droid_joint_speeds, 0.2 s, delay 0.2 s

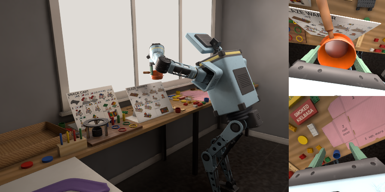R joints 112 68 -84 113 -89 94 -118, 449 -351 170, 0 0 -100, -28 -96 0, 76. L joints 145 60 -92 101 110 -111 38, 446 347 367, 0 0 -100, -11 -99 0, 98. Torso joints 428. Base. Camera -768 1677 584, 70 -68 -22, -70 -71 -4

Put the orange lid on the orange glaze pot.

[0.00, 0.01, 0.00, 0.02, 0.00, 0.00, 0.02, 0.31, 0.01, 0.02, 0.00, 0.02, 0.00, 0.00, 0.00, 0.16, 0.000, 0.075, 0.122, 0.00]
